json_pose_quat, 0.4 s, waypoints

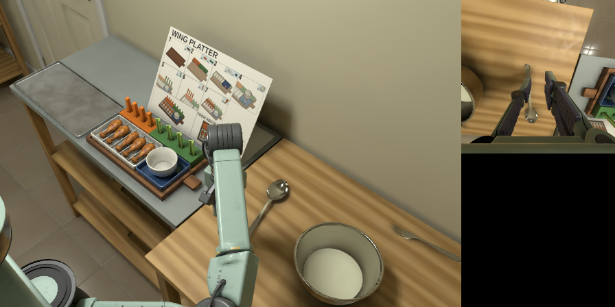R 657 -57 150, 1 0 -100, -14 99 0, 25. Base. Camera 203 -492 1035, 50 46 -74, 68 -73 0
{"arm": {"position": [0.657, -0.057, 0.150], "rotation": [0.003, -0.069, 0.998, 0.001], "gripper": 0.025}, "base": [0.000, 0.000, 0.000]}

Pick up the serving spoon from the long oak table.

{"base": [-0.005, -0.020, -0.001]}
